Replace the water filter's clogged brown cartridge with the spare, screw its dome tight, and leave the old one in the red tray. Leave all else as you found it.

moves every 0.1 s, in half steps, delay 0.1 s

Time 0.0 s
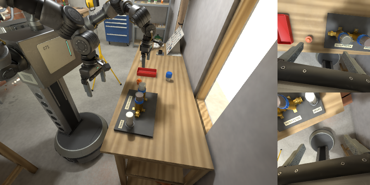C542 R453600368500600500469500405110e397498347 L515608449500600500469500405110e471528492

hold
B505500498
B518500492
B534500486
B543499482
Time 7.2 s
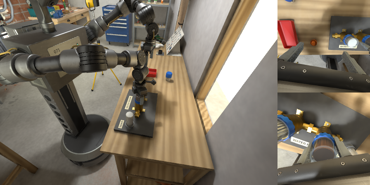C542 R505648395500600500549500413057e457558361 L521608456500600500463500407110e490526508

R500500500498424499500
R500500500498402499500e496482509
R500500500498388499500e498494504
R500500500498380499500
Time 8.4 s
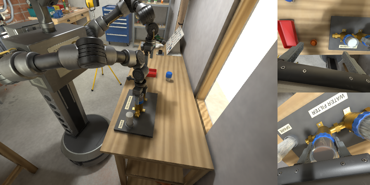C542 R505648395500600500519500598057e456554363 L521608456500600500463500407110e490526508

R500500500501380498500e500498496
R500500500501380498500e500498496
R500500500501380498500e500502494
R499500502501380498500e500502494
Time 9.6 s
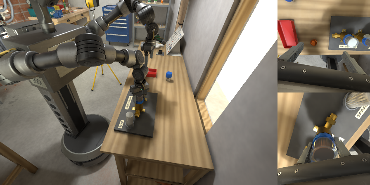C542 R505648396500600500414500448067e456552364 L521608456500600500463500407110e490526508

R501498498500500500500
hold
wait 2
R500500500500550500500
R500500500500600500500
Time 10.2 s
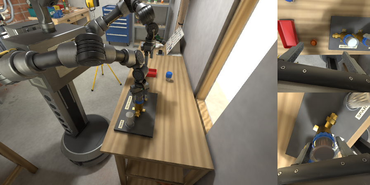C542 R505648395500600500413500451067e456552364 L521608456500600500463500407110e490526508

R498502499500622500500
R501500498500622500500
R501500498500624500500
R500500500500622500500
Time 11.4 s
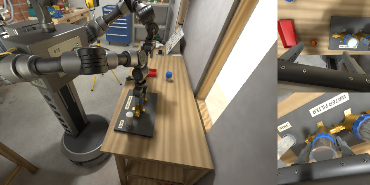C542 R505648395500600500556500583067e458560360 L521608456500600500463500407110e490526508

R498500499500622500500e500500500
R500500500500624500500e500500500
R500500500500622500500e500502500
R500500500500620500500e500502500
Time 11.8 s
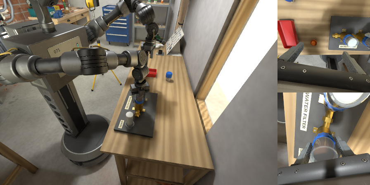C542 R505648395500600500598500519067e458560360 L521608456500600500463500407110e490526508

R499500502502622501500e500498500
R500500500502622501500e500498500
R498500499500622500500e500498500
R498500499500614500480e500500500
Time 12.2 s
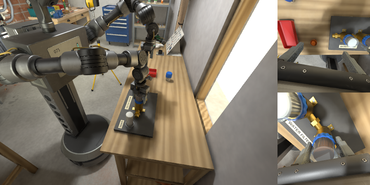C542 R505648395500600500569500428067e458560360 L521608456500600500463500407110e490526508

R500498500500572500500
R500500500500518500500
R500498500500454500500
R500498500500404500500
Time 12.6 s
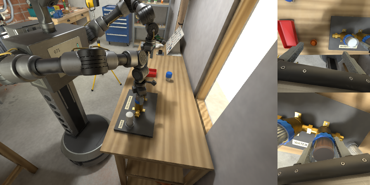C542 R505648395500600500534500406058e458561360 L521608456500600500463500407110e490526508

R500498500500380500500
R500498500500378500500e493464512
R500498500500378500500e493470510
R500498500500378500500e498488506
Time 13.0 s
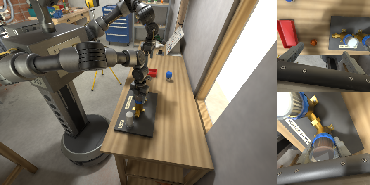C542 R505648395500600500595500468058e457554363 L521608456500600500463500407110e490526508

R500498500500378500500e500500500
R500498500500378500500e498496499
R500498500500376500500e499498502
R500498500500378500500e499500497
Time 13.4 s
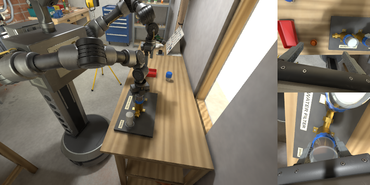C542 R505648395500600500584500553058e456554363 L521608456500600500463500407110e490526508

R500498500501378498500e501500498
R500498500501378498500e501500498
R500498500501378498500e501500498
R500498500501378498500e501500498
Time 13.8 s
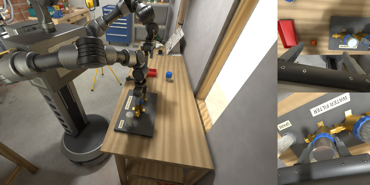C542 R505648395500600500512500599058e456554363 L521608456500600500463500407110e490526508

R500498500501378498500e501500498
R500498500501380498500e498492499
R500498500501378498500e498492499
R500498500501376498500e500498496
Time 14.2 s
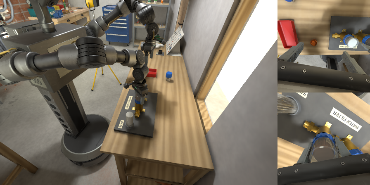C542 R505648395500600500438500579058e456553363 L521608456500600500463500407110e490526508

R500498500501376498500e500502494
R500498500501378498500e500500496
R500498500500378500500e500502496
R500498500500386500510
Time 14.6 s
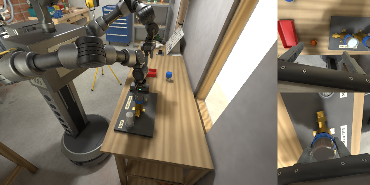C542 R505647395500600500401500490058e456553363 L521608456500600500463500407110e490526508

R500498500500428500509
R500498500500472500500
hold
hold
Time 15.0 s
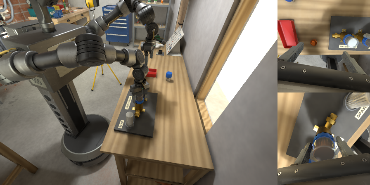C542 R505647395500600500414500448067e456552364 L521608456500600500463500407110e490526508

hold
hold
hold
R500500500500550500500
R500500500500600500500
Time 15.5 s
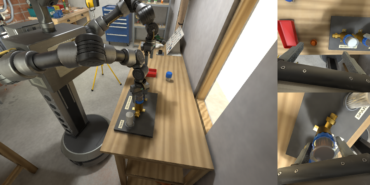C542 R505647395500600500408500460067e456553364 L521608456500600500463500407110e490526508

R498500499501620498500
R498500499501622498500
R498500499502622501500
R500500500502622501500e504522495
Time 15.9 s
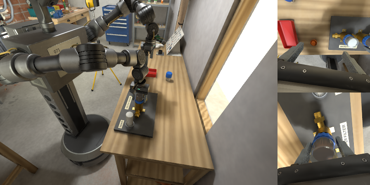C542 R505647395501600500411500546067e457559360 L521608456500600500463500407110e490526508

R500500500500622500500e502508501
R500500500500622500500e501502503
R500500500500622500500e499498502
R500500500500622500500e499498502
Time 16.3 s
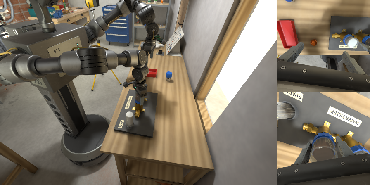C542 R505648395501600500481500598067e458560360 L521608456500600500463500407110e490526508

R500498500500622500500e500502500
R500498500502622501500e500498500
R498500499502624501500e501502498
R498500499500622500500e500500500
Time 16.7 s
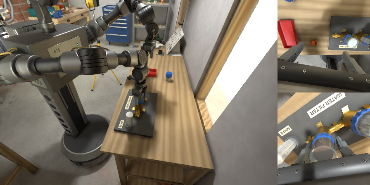C542 R505647395500600500564500577067e458560360 L521608456500600500463500407110e490526508

R500500500500624500500e501502503
R500500500500622500500e500500500
R500500500500624500500e499496502
R500500500500622500500e499498502
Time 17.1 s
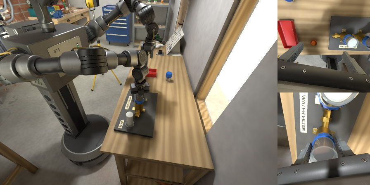C542 R505648395501600500600499497067e458560360 L521608456500600500463500407110e490526508

R500498500502622501500e500500500
R498500499502622501500e501502498
R498500499500624500500e500500500
R500500500500614500480e500502500
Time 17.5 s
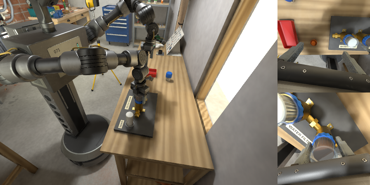C542 R505647395500600500560500420067e458560360 L521608456500600500463500407110e490526508

R500498500500572500500
R500498500500518500500
R500498500500454500500
R500498500500404500500e496474509
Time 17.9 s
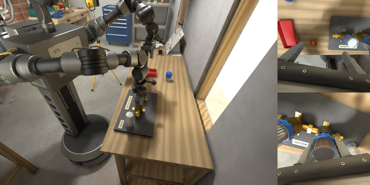C542 R505647395501600500546500411058e458560360 L521608456500600500463500407110e490526508

R500498500500382500500
R500498500500378500500
R500498500500376500500
R500498500500378500500e497486507
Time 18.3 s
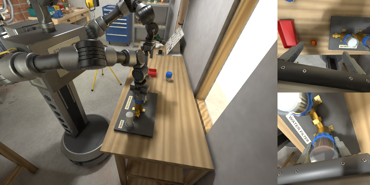C542 R505647395500600500598500478058e456554362 L521608456500600500463500407110e490526508

R500498500500378500500e499496502
R500498500498378499500e499498502
R500498500498376499500e499498502
R500498500498376499500e499498502
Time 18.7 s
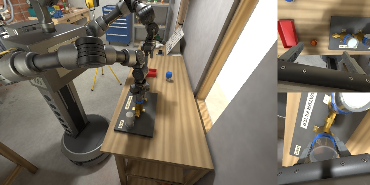C542 R505647395500600500578500562058e456553363 L521608456500600500463500407110e490526508

R500498500498376499500e499498502
R500498500498378499500e499498502
R500498500499376497500e500498500
R500498500501378498500e499496497
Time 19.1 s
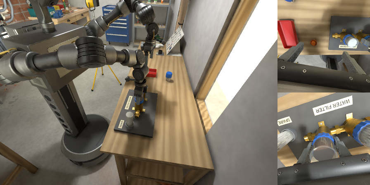C542 R505647395500600500500500600058e456553363 L521608456500600500463500407110e490526508

R500498500501378498500e500498500
R500498500501376498500e501500498
R500498500501378498500e501500498
R500498500501378498500e499496497
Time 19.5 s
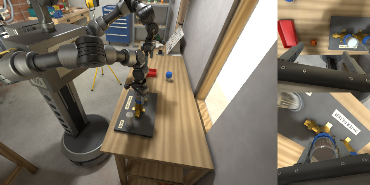C542 R505647395500600500430500571058e456553363 L521608456500600500463500407110e490526508

R500498500501378498500e500498496
R500498500501376498500e500500496
R500498500501376498500e500500496
R500498500501386498510
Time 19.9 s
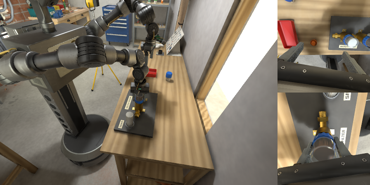C542 R505647395500600500402500479058e456553363 L521608456500600500463500407110e490526508

R500498500501426498509
hold
hold
R500500500500500500500
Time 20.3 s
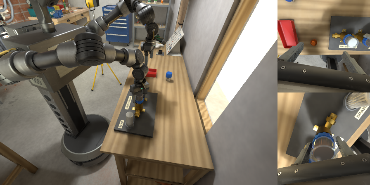C542 R505647395500600500414500448067e456551364 L521608456500600500463500407110e490526508

hold
hold
hold
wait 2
R501500498500550500500
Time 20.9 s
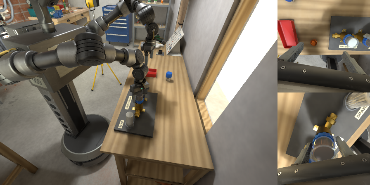C542 R505647395500600500414500448067e456551364 L521608456500600500463500407110e490526508

R500500500500598500500
R498502499502616501500
R498502499502618501500
R501500498500620500500
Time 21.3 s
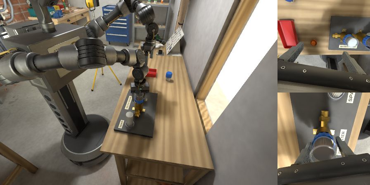C542 R505647395500600500401500513067e457557361 L521608456500600500463500407110e490526508

R500498500500618500500
R500500500500620500500e502510496
R500500500500618500500e500500500
R500498500500618500500e500500500
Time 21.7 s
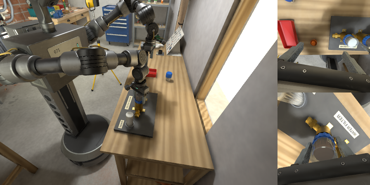C542 R505647395500600500446500584067e458560360 L521608456500600500463500407110e490526508

R498500499500620500500e500498500
R498500499500620500500e501500503
R500500500500620500500e500502500
R500500500500620500500e500502500
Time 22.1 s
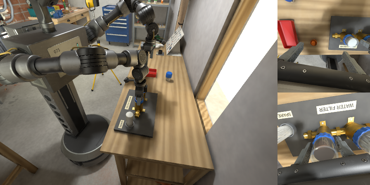C542 R505647395501600500519500598067e458560360 L521608456500600500463500407110e490526508

R500500500500620500500e499498502
R500498500502620501500e500498500
R500500500502620501500e500498500
R500500500500622500500e500500500
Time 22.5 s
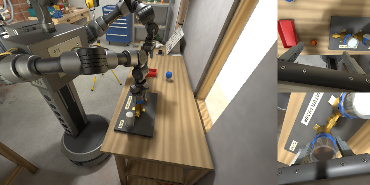C542 R505647395500600500592500539067e458560360 L521608456500600500463500407110e490526508

R498500499500620500500e500500500
R497500501500620500500e499496502
R500498500500620500500e499498502
R500498500502620501500e501504498
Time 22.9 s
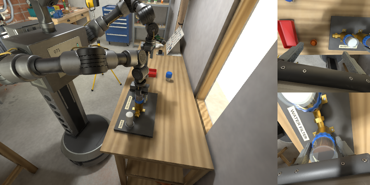C542 R505647395501600500589499454067e458559360 L521608456500600500463500407110e490526508

R500500500502612501480e501504498
R500500500500570500500
R500500500500518500500
R500500500500456500500
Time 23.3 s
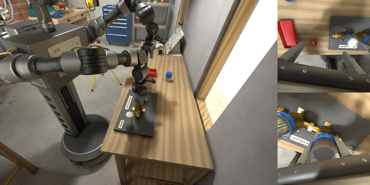C542 R505647395500600500544500410058e458560360 L521608456500600500463500407110e490526508

R500500500500406500500
R500498500500384500500e493466510
R500498500498382499500
R498498499498380499500
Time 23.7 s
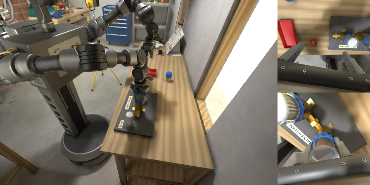C542 R505647395500600500590500456057e457555362 L521608456500600500463500407110e490526508

R498498499498380499500e496486505
R498496499498380499500e497494501
R500496500499382497500e498494499
R500496500501380498500e500496500
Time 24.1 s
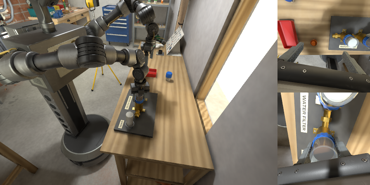C542 R505647395500600500591500541057e456552363 L521608456500600500463500407110e490526508

R500496500501382498500e500500496
R500494500501380498500e500500496
R500494500501382498500e500498496
R500494500501380498500e498492499
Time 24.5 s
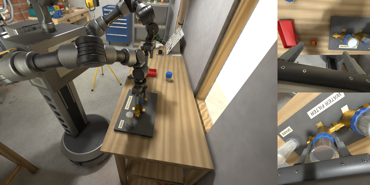C542 R505647395500600500538500592057e456553363 L521608456500600500463500407110e490526508

R500494500501380498500e498492499
R500494500501380498500e498494495
R500494500501380498500e499496493
R500494500501382498500e500498496
